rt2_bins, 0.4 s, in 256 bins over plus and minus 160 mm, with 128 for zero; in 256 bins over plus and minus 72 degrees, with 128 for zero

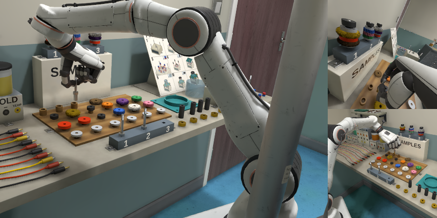R 719 259 96, 28 4 -96, 34 -94 6, 0, tips 24 53 154, 26 77 156, 9 62 91, -14 58 81, -30 58 74. Base. Camera -360 558 463, 80 -49 -36, -49 -87 10

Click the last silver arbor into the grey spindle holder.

0 76 73 127 128 128 127 255 128 128 128 128 128 128 128 129 128 128 129 127 128 128 128 128 128 128
